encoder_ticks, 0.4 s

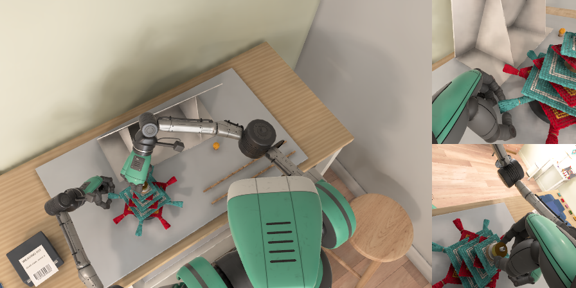R joints 108 -4 -77 58 120 -85 -61, 469 169 981, 1 -1 -100, -58 82 -1, 11, tips 14 28 124, 15 64 126, 7 43 69, -10 40 61, -21 40 55. L joints 50 46 -20 81 96 -86 -16, 544 250 842, -37 -43 -82, -77 64 1, 14, tips 16 -22 106, 18 -58 108, 6 -44 74, -10 -40 66, -21 -39 60. Torso joints 166. Base. Camera -45 374 2261, 35 -33 -88, -57 -82 8
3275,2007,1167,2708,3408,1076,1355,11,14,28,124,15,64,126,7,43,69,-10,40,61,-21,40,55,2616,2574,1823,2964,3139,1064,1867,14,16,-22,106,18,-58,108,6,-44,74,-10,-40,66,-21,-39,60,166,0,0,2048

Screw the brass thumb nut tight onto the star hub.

3275,2007,1167,2707,3408,1076,1356,0,17,49,118,18,44,119,7,43,65,-9,41,57,-21,40,53,2616,2573,1823,2963,3138,1064,1866,10,17,-23,106,19,-52,108,6,-44,74,-10,-40,66,-21,-39,60,166,0,0,2048
